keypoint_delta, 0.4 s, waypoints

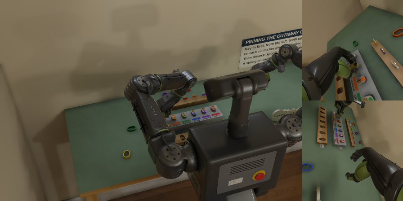R 450 1044 1383, 0 100 0, -95 0 32, 50, tips 15 14 124, 24 79 125, 6 79 125, -10 40 66, -22 39 59. L 15 1133 1295, -1 100 2, 95 1 31, 20, tips 15 -29 124, 23 -64 125, 6 -64 125, -10 -43 55, -22 -42 51. Base. Camera 1998, -2 63 78, 100 4 0

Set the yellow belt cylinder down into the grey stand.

R500500499505499499496499502t500500500i500500500r500500499l500500500 L497483502511499498501501497t500502500i500498500m500497501r500504505l500501504
